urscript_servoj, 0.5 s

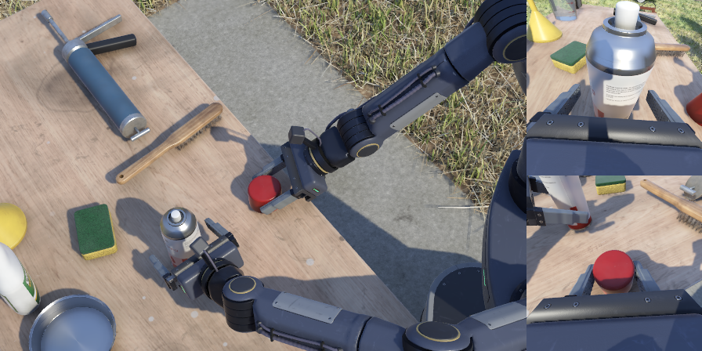R joints -44 44 -29 99 -9 -7 9, 617 21 28, 76 31 -57, 38 -93 0, 61. L joints 25 53 36 67 16 27 -76, 739 159 49, 66 -62 -42, -69 -73 1, 110. Torso joints 406. Camera 417 773 1268, 14 -53 -83, -98 -17 -6
servoj([-0.7729, 0.7597, -0.4987, 1.7326, -0.1595, -0.1193, 0.1574]) # right
rq_move(113) # right
servoj([0.4446, 0.9169, 0.6242, 1.1639, 0.2846, 0.4734, -1.3299]) # left
rq_move(0) # left
set_torso([0.406])

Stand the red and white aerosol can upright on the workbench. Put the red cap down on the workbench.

servoj([-0.7727, 0.7603, -0.4982, 1.7308, -0.1594, -0.1153, 0.1574]) # right
rq_move(0) # right
servoj([0.5770, 0.7703, 0.6868, 1.3000, 0.3178, 0.5178, -1.3466]) # left
